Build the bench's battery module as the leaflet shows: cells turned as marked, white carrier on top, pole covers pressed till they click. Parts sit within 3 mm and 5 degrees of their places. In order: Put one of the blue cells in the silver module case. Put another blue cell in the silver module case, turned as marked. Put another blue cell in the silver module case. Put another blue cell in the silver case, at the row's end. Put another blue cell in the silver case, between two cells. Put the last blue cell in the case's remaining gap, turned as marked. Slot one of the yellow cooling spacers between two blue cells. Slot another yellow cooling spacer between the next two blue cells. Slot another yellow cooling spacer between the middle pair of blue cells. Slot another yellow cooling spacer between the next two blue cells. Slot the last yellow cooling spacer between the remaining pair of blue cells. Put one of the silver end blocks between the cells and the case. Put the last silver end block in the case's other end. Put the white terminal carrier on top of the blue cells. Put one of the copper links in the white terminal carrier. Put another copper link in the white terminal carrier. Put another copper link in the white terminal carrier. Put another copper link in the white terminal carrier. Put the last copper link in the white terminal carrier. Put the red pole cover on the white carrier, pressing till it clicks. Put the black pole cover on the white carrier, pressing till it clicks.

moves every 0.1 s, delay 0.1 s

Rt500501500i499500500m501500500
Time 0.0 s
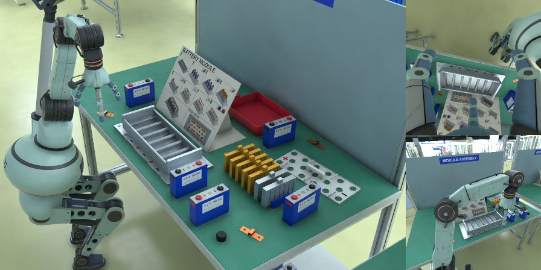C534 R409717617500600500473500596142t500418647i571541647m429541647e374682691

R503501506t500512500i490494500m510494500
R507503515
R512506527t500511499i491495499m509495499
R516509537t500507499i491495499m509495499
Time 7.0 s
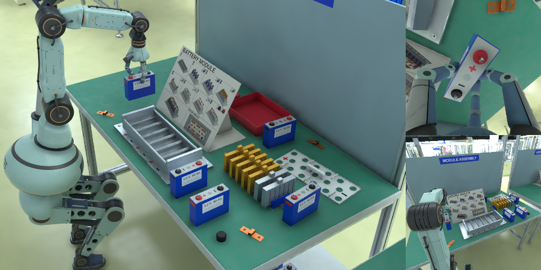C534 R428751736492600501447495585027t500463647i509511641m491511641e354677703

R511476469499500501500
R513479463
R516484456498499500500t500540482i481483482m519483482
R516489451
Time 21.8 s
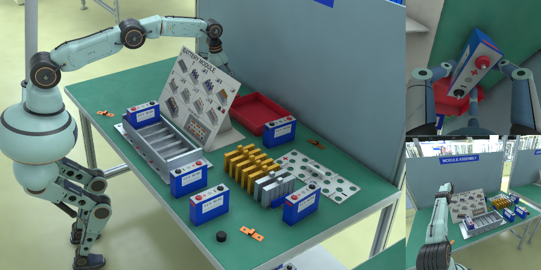C534 R520766751517599497582488556069t500457647i537521647m463521647e426699728

Rt500510500i489493500m511493500
Rt500507497i493496497m507495497
Rt500520492i479487489m521486489
Rt500532484i468479477m532479478
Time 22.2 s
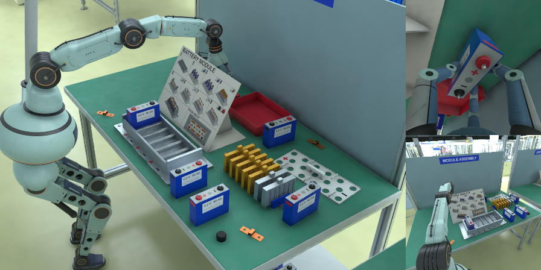C534 R520766751517599497582488556047t500465648i525516648m474516647e426699728

Rt500535483i470478478m531478478
Rt500539481i477477482m524477482
Rt500537482i487477488m513478488
R501499501500501499500i490477489m509477490
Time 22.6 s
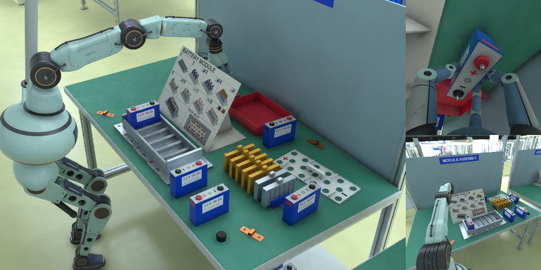C534 R519766751516599497582488556028t500465647i508514640m492514640e426699728

Ri490476489m508476490
R500499500
Rt500538481i491475488m507475489
Ri492475488m506475489
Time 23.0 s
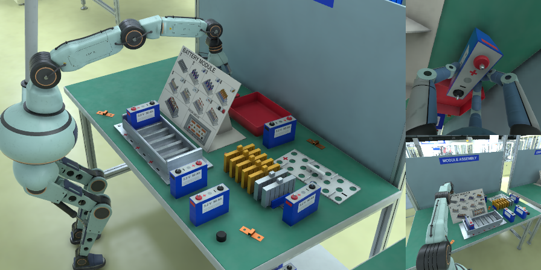C534 R520766751517599496583488555028t500465647i508513641m492514641e426699729

R500498500i493474489m505474490
R499488499
R498475497i495474490m503474491
R496461494
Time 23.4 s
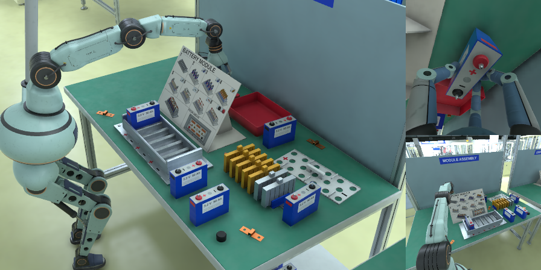C534 R519765751516599496583488555028t500464647i509512641m491512641e426698728

R493449491t500540480i497474491m502475491
R491444489501499500500i498474491m501474492
R490444488
R490446487500500500500
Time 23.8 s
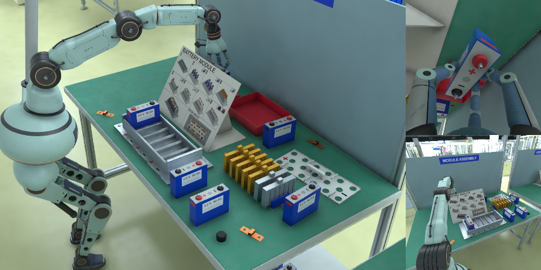C534 R517746748517598497582487555028t500463647i509511641m491511641e423688726

R489448486
R488448485500500500500t500541479i499475491m500475491
R487449485501500500500
R486450483
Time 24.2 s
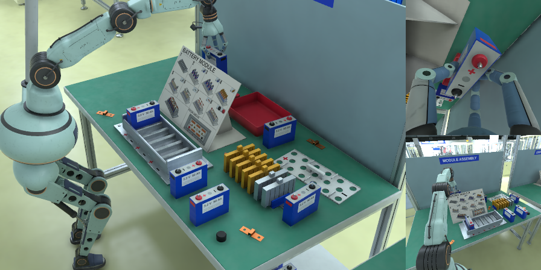C534 R513724742518598498582486555028t500462647i509510641m491511642e419679722

R484450480500500500500
R483454479500500499500
R481460478
R480466477500497500500t500542479i499476492m499476493
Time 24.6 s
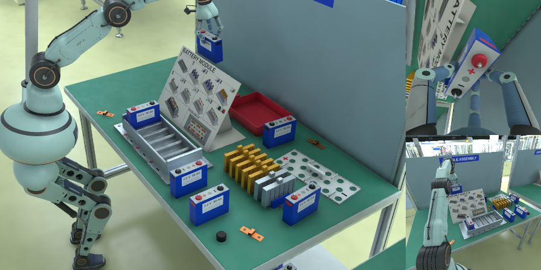C534 R508706735519598499582485555028t500462647i509510641m491510641e414670718

R480473475499492501500
R476482469498485501500
R471490464498479501500
R469500463498475501500
